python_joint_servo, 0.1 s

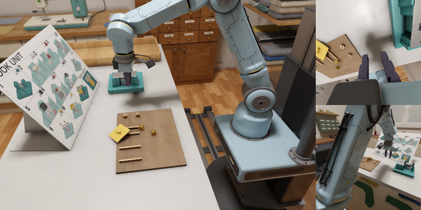R joints 16 23 17 90 -30 81 -10, 559 -37 100, 0 0 -100, -18 -98 0, 27. Torso joints 327. Camera 533 727 542, -8 -81 -59, -99 12 -3
arm.servo_j([0.288, 0.394, 0.298, 1.578, -0.526, 1.408, -0.183])
arm.gripper.move(0.027)
torso.move(0.327)

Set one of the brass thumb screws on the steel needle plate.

arm.servo_j([0.182, 0.371, 0.297, 1.615, -0.512, 1.391, 0.017])
